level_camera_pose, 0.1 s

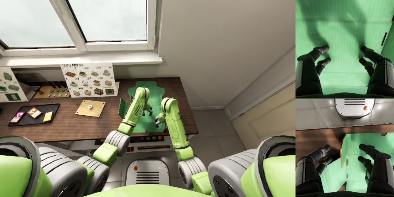R 116 718 293, 0 100 0, -100 0 -2, 72, tips 18 -44 146, 18 44 146, -18 44 147, -18 -44 147. L -31 755 404, 1 100 1, -100 1 -2, 79, tips 19 48 146, 18 -47 146, -18 -47 146, -18 49 146. Base. Head 0 54. Camera 772, 0 81 59, 100 0 0
R529679323500600500400500498072t500500500i500500500m500500500r500500500 L492689351501600501400501498079t500500500i500500500m500500500r500500500 B500500500 E500500

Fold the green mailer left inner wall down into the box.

R529680324500600500400500498039t500521502i500487502m500485500r500515500 L492692351500600500400500498079i500500501m500498500r500496502
